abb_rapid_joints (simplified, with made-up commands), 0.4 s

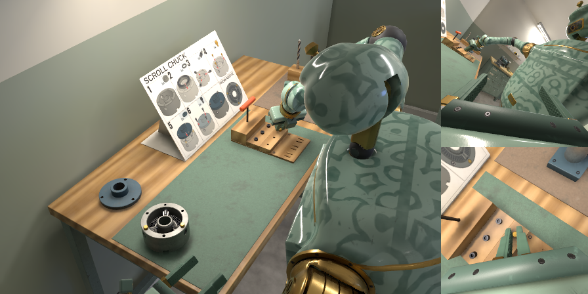R joints 19 101 -52 110 60 -51 -72, 352 -607 40, 31 -39 -87, -78 -63 1, 10. L joints 24 47 -41 106 -57 91 -94, 300 109 175, -41 -89 21, -75 46 47, 110. Torso joints 344. Base. Camera 51 568 897, 32 -72 -62, -92 -39 -2
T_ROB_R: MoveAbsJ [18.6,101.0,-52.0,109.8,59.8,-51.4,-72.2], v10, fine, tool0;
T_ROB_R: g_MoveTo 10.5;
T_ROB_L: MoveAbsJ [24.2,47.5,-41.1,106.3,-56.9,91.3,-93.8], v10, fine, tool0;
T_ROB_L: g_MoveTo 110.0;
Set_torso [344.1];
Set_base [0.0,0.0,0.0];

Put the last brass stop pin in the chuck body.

T_ROB_R: MoveAbsJ [19.3,105.9,-47.1,115.4,68.4,-54.7,-76.5], v150, fine, tool0;
T_ROB_R: g_MoveTo 0.0;
Set_base [0.0,-0.1,0.0];
